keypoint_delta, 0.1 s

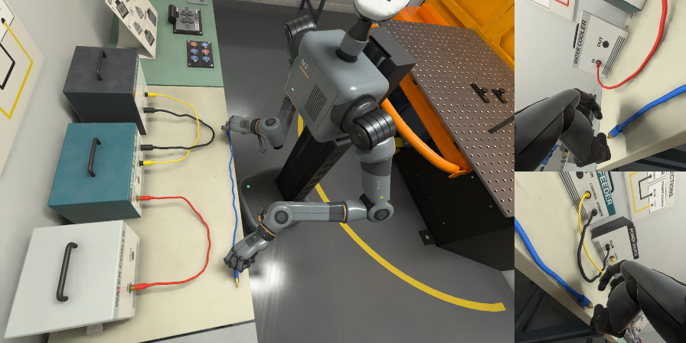R 40 849 697, -25 81 52, -96 -29 0, 13, tips 17 26 108, 26 67 109, 6 44 75, -13 40 67. L 96 849 121, -3 81 -59, 88 30 36, 13, tips 17 -26 108, 26 -67 109, 6 -44 75, -13 -40 66. Base. Camera 1719, 16 86 49, 98 -18 0

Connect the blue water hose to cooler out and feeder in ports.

R487520498496499499505502499t500500500i500500500m500500499r500500500 L490522497501499500501499500t500500500i500499500m500500500r500500499 B500500500
